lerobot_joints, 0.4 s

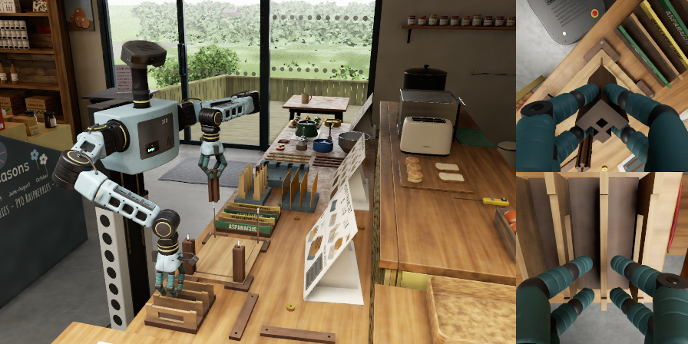R joints 95 63 -123 89 -87 61 -80, 476 -382 874, 0 0 -100, 26 -97 0, 16, tips 19 -16 131, 19 16 131, -19 16 131, -19 -16 131. L joints 102 35 -90 128 -79 90 152, 324 65 1074, 0 0 -100, 50 87 0, 4, tips 19 9 131, 19 -11 130, -19 -13 131, -19 14 130. Torso joints 755. Base. Camera 1259 -1248 1676, -46 82 -35, 87 49 0
{"right_j1.pos": 94.6, "right_j2.pos": 62.7, "right_j3.pos": -122.6, "right_j4.pos": 88.9, "right_j5.pos": -87.1, "right_j6.pos": 61.3, "right_j7.pos": -80.2, "right_grip.pos": 15, "right_thumb_x.pos": 18.7, "right_thumb_y.pos": -16.4, "right_thumb_z.pos": 131.3, "right_index_x.pos": 18.6, "right_index_y.pos": 16.1, "right_index_z.pos": 131.2, "right_middle_x.pos": -18.6, "right_middle_y.pos": 15.6, "right_middle_z.pos": 131.2, "right_ring_x.pos": -18.6, "right_ring_y.pos": -15.7, "right_ring_z.pos": 131.0, "left_j1.pos": 101.7, "left_j2.pos": 35.1, "left_j3.pos": -89.9, "left_j4.pos": 127.7, "left_j5.pos": -78.6, "left_j6.pos": 89.7, "left_j7.pos": 152.5, "left_grip.pos": 3, "left_thumb_x.pos": 19.0, "left_thumb_y.pos": 9.3, "left_thumb_z.pos": 130.5, "left_index_x.pos": 18.6, "left_index_y.pos": -10.7, "left_index_z.pos": 130.5, "left_middle_x.pos": -18.6, "left_middle_y.pos": -13.3, "left_middle_z.pos": 130.5, "left_ring_x.pos": -18.6, "left_ring_y.pos": 14.4, "left_ring_z.pos": 130.2, "t1.pos": 754.8, "forward.pos": 0.0, "left.pos": 0.0, "turn_left.pos": 0.0}

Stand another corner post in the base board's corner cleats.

{"right_j1.pos": 94.6, "right_j2.pos": 62.7, "right_j3.pos": -122.6, "right_j4.pos": 88.9, "right_j5.pos": -87.1, "right_j6.pos": 61.3, "right_j7.pos": -80.2, "right_grip.pos": 15, "right_thumb_x.pos": 18.7, "right_thumb_y.pos": -15.9, "right_thumb_z.pos": 131.7, "right_index_x.pos": 18.6, "right_index_y.pos": 16.4, "right_index_z.pos": 131.3, "right_middle_x.pos": -18.6, "right_middle_y.pos": 15.9, "right_middle_z.pos": 131.3, "right_ring_x.pos": -18.6, "right_ring_y.pos": -16.0, "right_ring_z.pos": 131.6, "left_j1.pos": 100.7, "left_j2.pos": 35.4, "left_j3.pos": -90.8, "left_j4.pos": 128.3, "left_j5.pos": -79.5, "left_j6.pos": 89.1, "left_j7.pos": 151.9, "left_grip.pos": 0, "left_thumb_x.pos": 18.0, "left_thumb_y.pos": 1.9, "left_thumb_z.pos": 127.4, "left_index_x.pos": 18.6, "left_index_y.pos": 2.2, "left_index_z.pos": 125.1, "left_middle_x.pos": -18.6, "left_middle_y.pos": 5.8, "left_middle_z.pos": 122.0, "left_ring_x.pos": -18.6, "left_ring_y.pos": -5.4, "left_ring_z.pos": 120.4, "t1.pos": 754.8, "forward.pos": 0.1, "left.pos": 0.1, "turn_left.pos": 0.0}
